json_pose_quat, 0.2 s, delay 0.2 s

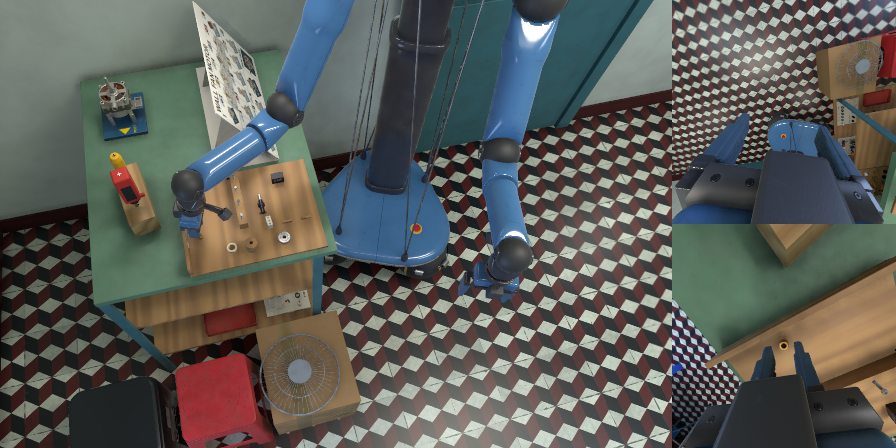R 509 -525 62, 1 -11 -99, -100 -9 0, 29. L 595 231 130, 0 0 -100, 0 -100 0, 94. Base. Camera 1103 -108 1356, -46 -3 -89, -15 99 4
{"right": {"position": [0.509, -0.525, 0.062], "rotation": [0.036, 0.738, -0.673, 0.039], "gripper": 0.029}, "left": {"position": [0.595, 0.231, 0.130], "rotation": [0.000, -1.000, 0.000, 0.000], "gripper": 0.094}, "base": [0.000, 0.000, 0.000]}

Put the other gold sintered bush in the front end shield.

{"right": {"position": [0.510, -0.525, 0.044]}}
